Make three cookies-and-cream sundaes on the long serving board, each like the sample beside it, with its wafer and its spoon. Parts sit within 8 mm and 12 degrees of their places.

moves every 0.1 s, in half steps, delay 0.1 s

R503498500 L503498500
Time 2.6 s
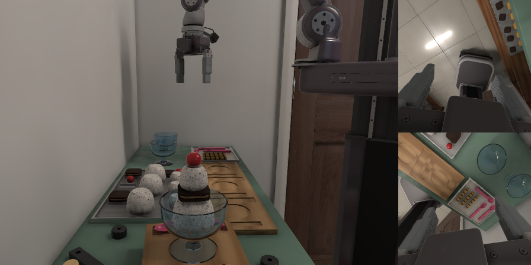C510 R496499474500600500421500562094e545393467 L593516318501600500421501561094e624409357

B500501496
B500503485
B500507470
B500510456
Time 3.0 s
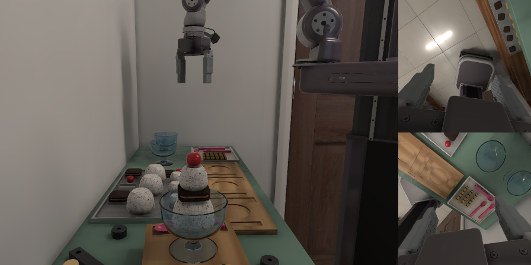C510 R497499476500600500422500563094e546393468 L591516318501600500422501562094e622409357

B500513443
B500515434
B500517427
B500517424
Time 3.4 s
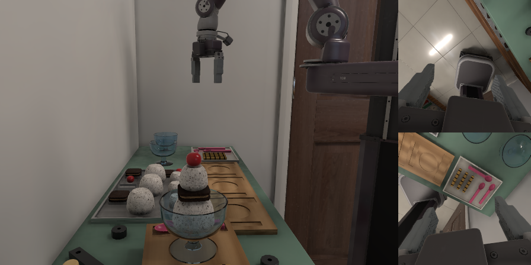C510 R509499495500600500435500576094e554393477 L574515323501600500434501575094e613409356

B501517425
B501516428
B500515435
B500512445
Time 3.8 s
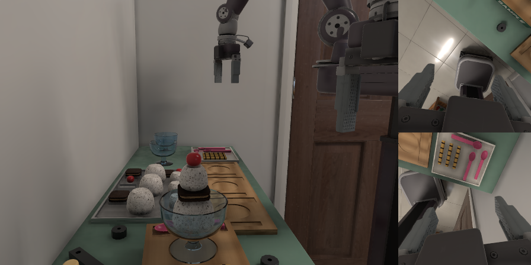C510 R528499515500600500452500588094e568393489 L555516334501600500452501588094e600409358

B500510458
B500506472
B500503487
hold
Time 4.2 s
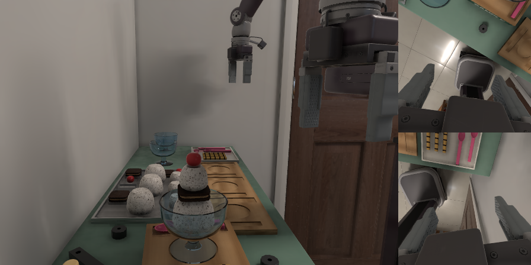C510 R539499524500600500462500593094e578393494 L546516341501600500462501592094e592409360

hold
hold
hold
R493516493500502500492
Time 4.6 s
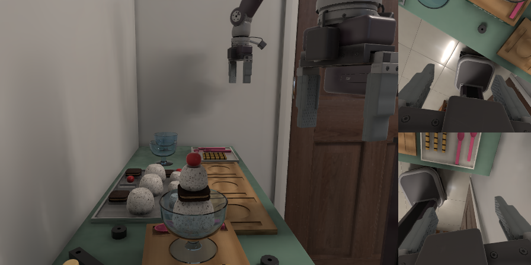C510 R539499524500600500462500593094e578393494 L546516341501600500462501592094e592409360

R477538487500506500465
R460564479500514500500
R447584475500520500469
R444598472500526500500
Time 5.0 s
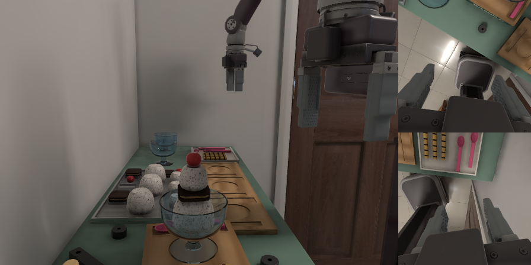C510 R533509521500600500469500595046e572398496 L546516341501600500462501592094e592409360

R448606474501528501489
R458612477500528503500
R467616483500526503500
R478618488500522503500
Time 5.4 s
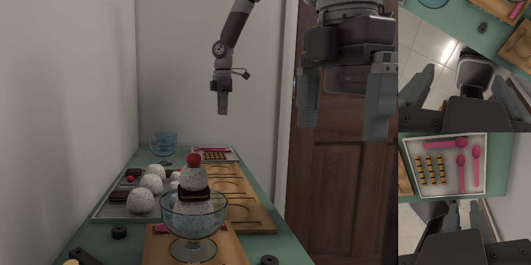C510 R523528517501600500485500599020e556413499 L546516341501600500462501592094e592409360

R487610491500516503500
R496588496500510503500
R500560497
R501528499
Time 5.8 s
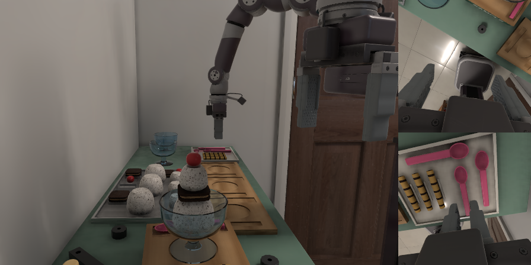C510 R519553515501600499498501600020e547432501 L546516341501600500462501592094e592409360

hold
R503498500
R503498500
hold
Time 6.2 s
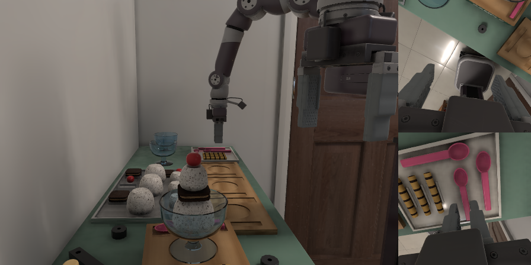C510 R519555515500600500498500600020e546435502 L546516341501600500462501592094e592409360

hold
hold
R504496498
hold
R503496500
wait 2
R503514500
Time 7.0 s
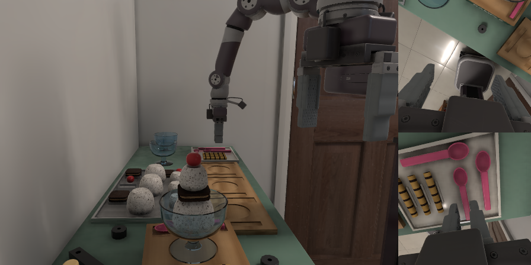C510 R520555515500600500498500600020e546435502 L546516341501600500462501592094e592409360

R503530500500502500500
R503540500
R503536500
R503524500
